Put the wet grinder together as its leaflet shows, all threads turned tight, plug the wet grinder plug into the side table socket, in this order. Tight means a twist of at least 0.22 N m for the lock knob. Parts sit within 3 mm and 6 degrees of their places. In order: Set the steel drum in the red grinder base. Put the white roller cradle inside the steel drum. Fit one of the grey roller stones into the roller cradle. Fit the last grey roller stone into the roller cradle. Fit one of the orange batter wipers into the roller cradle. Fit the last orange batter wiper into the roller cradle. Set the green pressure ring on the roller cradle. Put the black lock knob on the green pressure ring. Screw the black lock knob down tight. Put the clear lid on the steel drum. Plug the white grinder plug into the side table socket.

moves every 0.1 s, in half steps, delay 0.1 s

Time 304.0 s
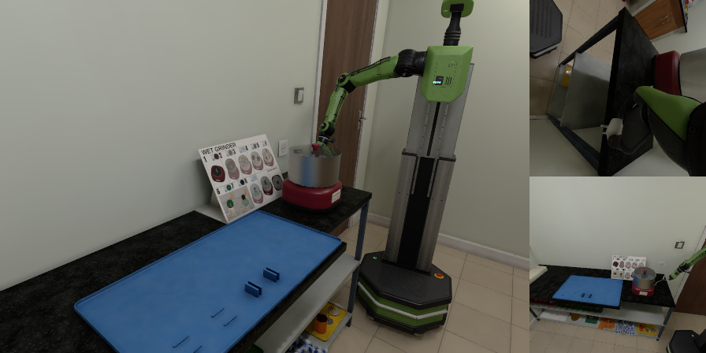C519 R570628676442580518519535408020t515525624i515574625m507545563r490543555e616518717

R494496519522478517500
R492496517524478517500
R490492513524478517500
R489492511524478517500
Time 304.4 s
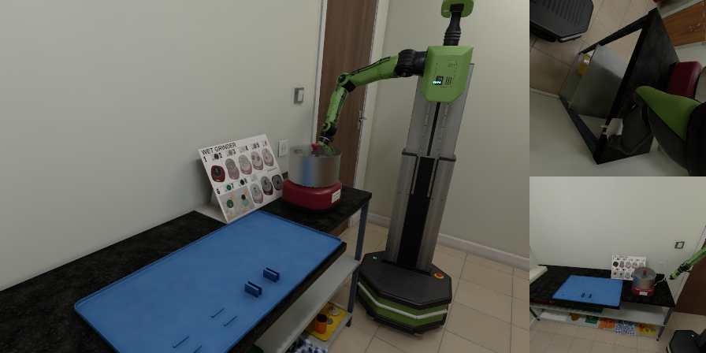C519 R568627680430568521527552419020t515525624i515574625m507545563r490543555e616518717

R489490509524476515500
R487490506524476515500
R484486502524478515500
R484486500524478515500
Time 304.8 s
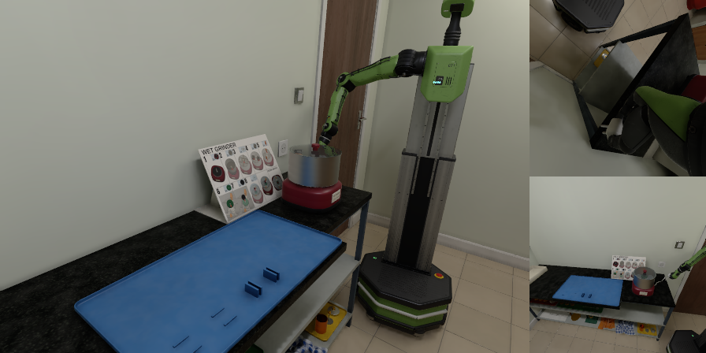C519 R565625681419556519533569435020t515525624i515574625m507545563r490543555e616517717

R484484498524478515500
R481484494524478515500
R481480490524476515500
R481480490522478513500
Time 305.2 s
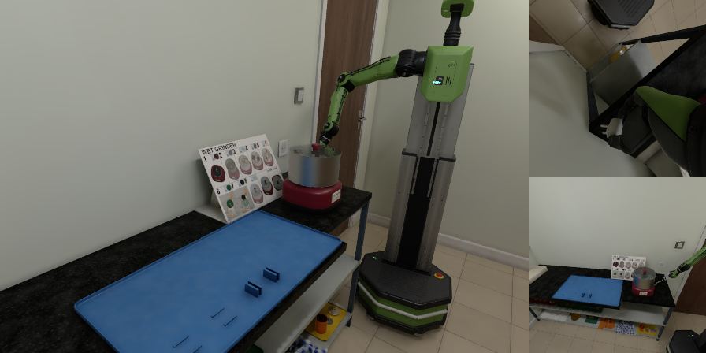C519 R561621681411544513534582453020t514525624i515574625m507545563r490543555e616518716

R487488494515486508500
R496496497
hold
hold
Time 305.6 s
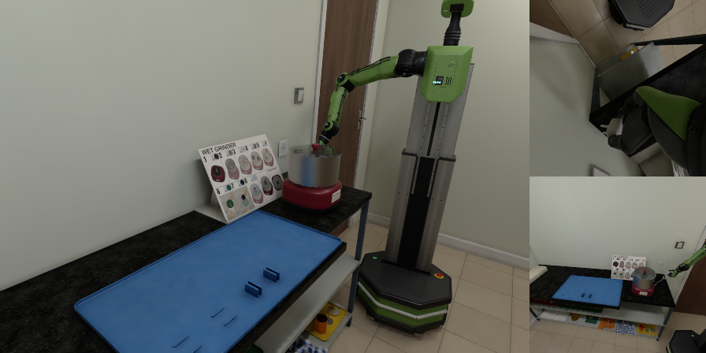C519 R558619679408539509533587464020t514525624i515574625m507545563r490543555e615518716

R493490493511492507500
R482480486520482512500
R477474481524478515500
R477472477526478515500
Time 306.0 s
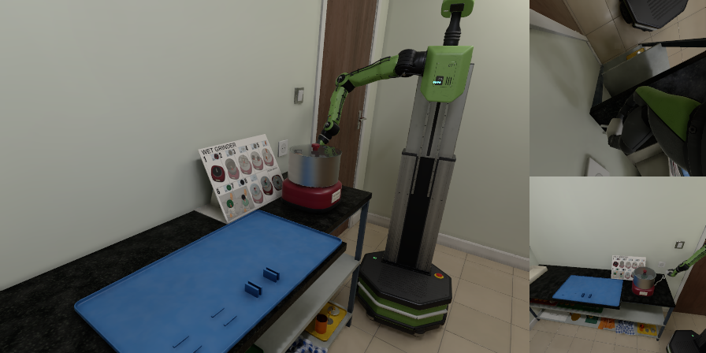C519 R556616677406533505531592474019t514525624i515574625m507545563r490543555e615518715

R477470475526478515500
R477468475526478513500
R476468473526478513500
R475468475526478513500
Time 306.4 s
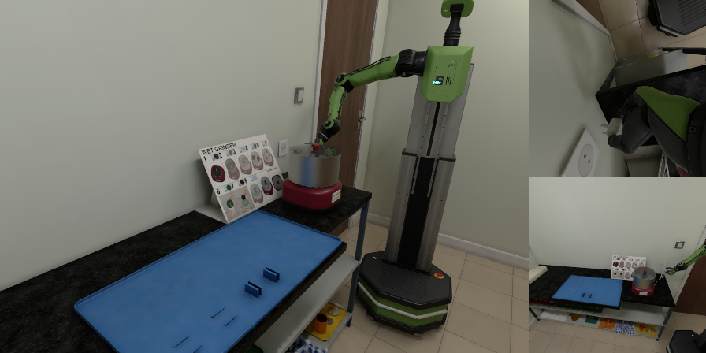C519 R551610673403525496525597494019t514525623i515574625m507545563r490543555e613518713

R464470486524482513500
R456474499520486512500
R466484506511490507500
hold
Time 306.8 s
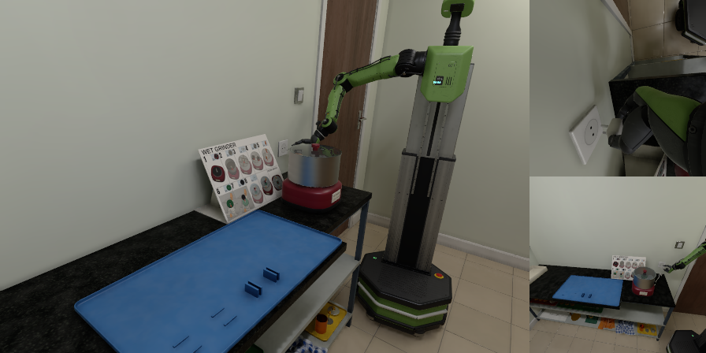C519 R543604670402517486515598514019t514525623i515574625m507545563r490543555e611518711

hold
hold
hold
R493498505
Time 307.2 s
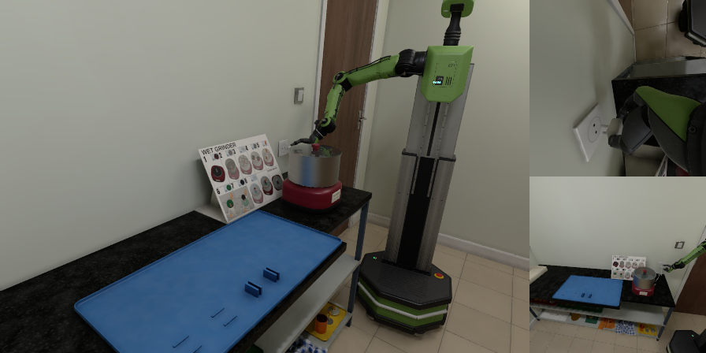C519 R543603670403517485515598515019t514525623i515574625m507545563r490543555e610516711

R485496510498500498500
R485498512
R491500507
R495500507500500500500
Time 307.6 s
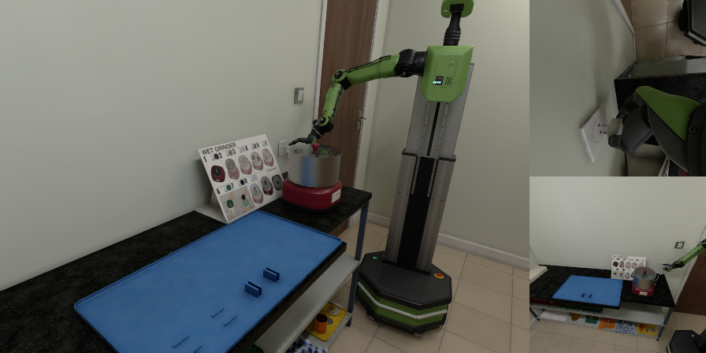C519 R540603672403518485516598513019t514525623i515574625m507545563r490543555e608514710

R493498507
R493498507
R493498505
hold
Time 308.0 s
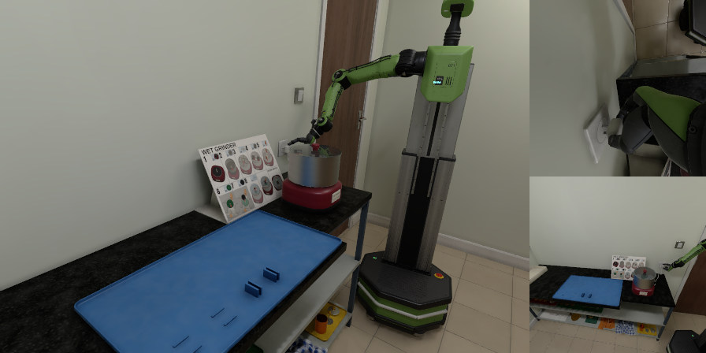C519 R539603673403518485516598513019t514525623i515574625m507545563r490543555e608514710

R498500502
hold
hold
R493498507
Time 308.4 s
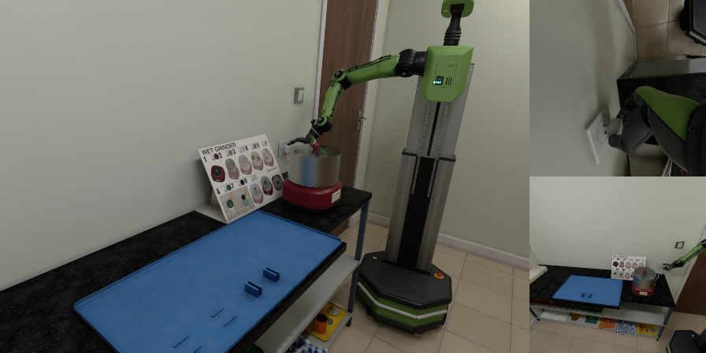C519 R538603673403517484515598513019t514526623i514574625m507545563r490543555e608514710

R485496510500498498500
R480494515
R474492517500498498500t506538483
R470492518500500498500
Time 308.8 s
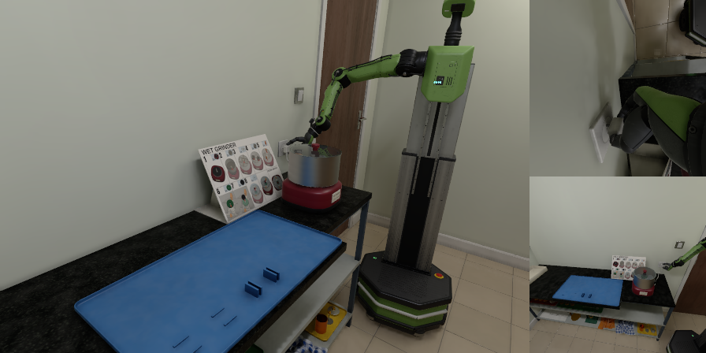C519 R536602674403519483517598513018t512528623i514577625m507545563r490543555e606511709

R470492520500500498500
R466492522500502500500t509537482i510448478
R462492523
R464494523502502502500
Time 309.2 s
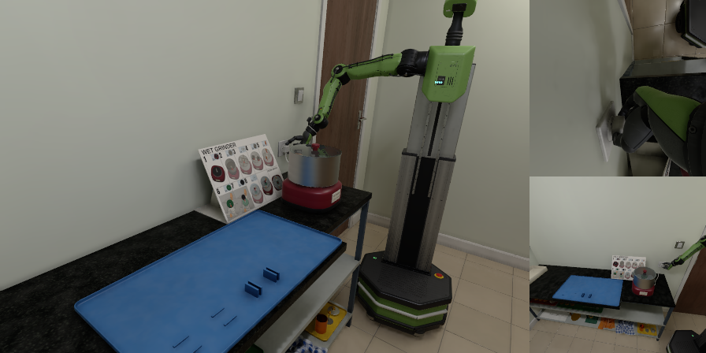C519 R535601675404521482519598510015t510533621i513582624m507545563r490543555e604507707

Rt509532484
R472498518
hold
R474500517
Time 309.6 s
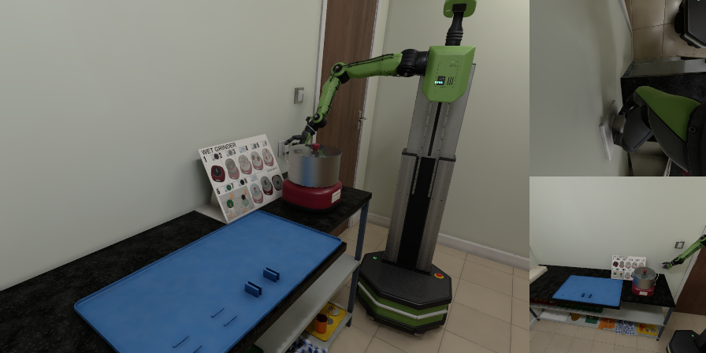C519 R534601676404522482520597510015t510534621i513583624m507545563r490543555e602506705

R483502512505502505500
R493506507505502507500
R500508502505502507500
R506508499
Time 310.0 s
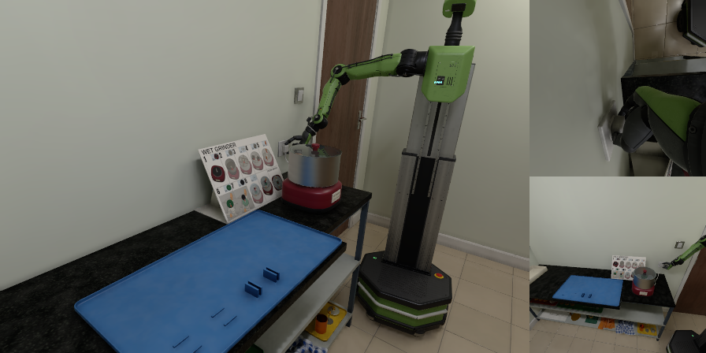C519 R534601675404520483518598511016t511533621i513582624m507545563r490543555e604507707

R508508497t508535482i510447479
R510506497502500502500
R510504497t507538481i509450480
hold
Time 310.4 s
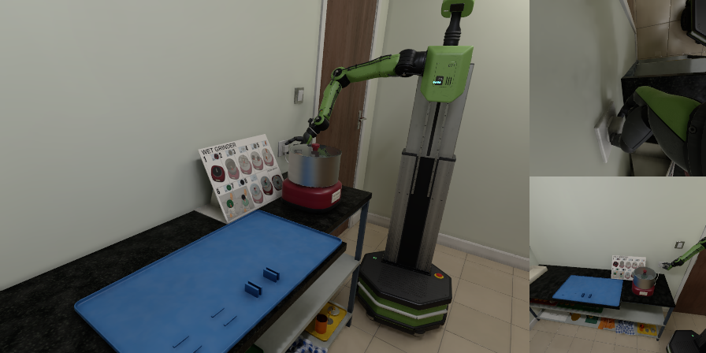C519 R535602675403518484516598513017t514529623i514578624m507545563r490543555e606511709

Rt505539480
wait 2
R506502501
R504502501t503531487i506461488
R504504501t501511497i502486498
Rt500499500i500501500
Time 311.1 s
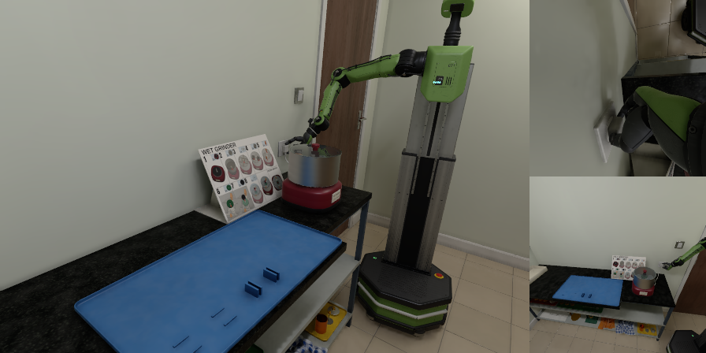C519 R535602675403518484516598513018t514528623i514577624m507545563r490543555e606511709

R504504501t500499500i500503500
R504504501t500499499i500505500
R502504500t500499499i500505500
R502504500t501484500i500512500m500499505r500498504
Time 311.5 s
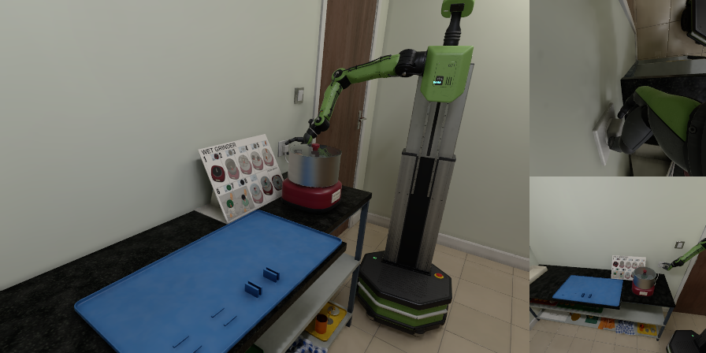C519 R536603675403518484516598513025t514523623i514581625m507545563r490543555e607512709

R502504500t501481500i500508500m500500506r500499505
R504504500t501484501i501503501m500500506r500500506
R512500501500500498500t500496501i501496501m500500505r500499506
R524494499502502498500t500502501m500499505
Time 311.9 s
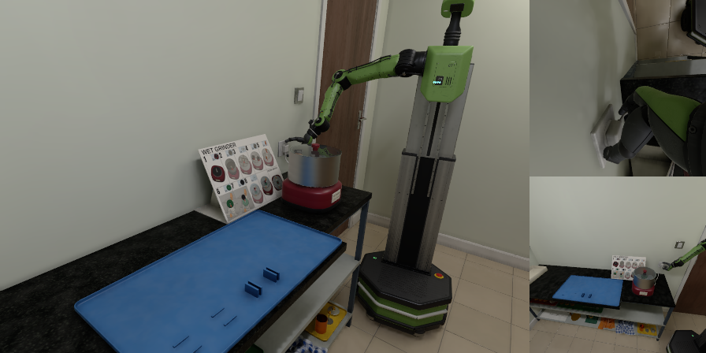C519 R536604675403518484516598513047t515505624i514589625m507545569r490542561e608514710

R530492498506504497500r500499503
R536490500506504499500
R552486500508508499500r500500501
R570482499510510501500
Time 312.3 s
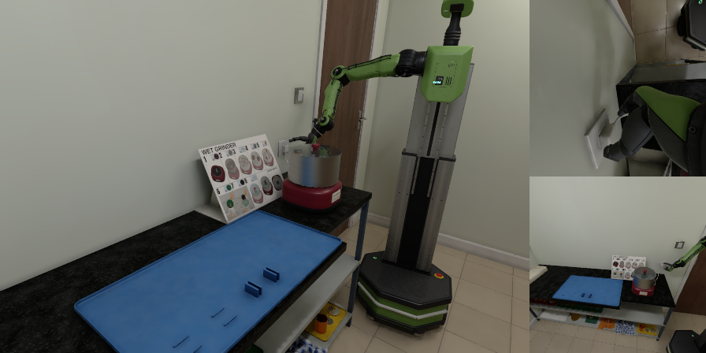C519 R543602675403520487518597516042t515508625i515586626m507544574r490541565e605509708

R581480500510510503500
R583480502510510503500
R583480502508510501500
R577482503506508501500
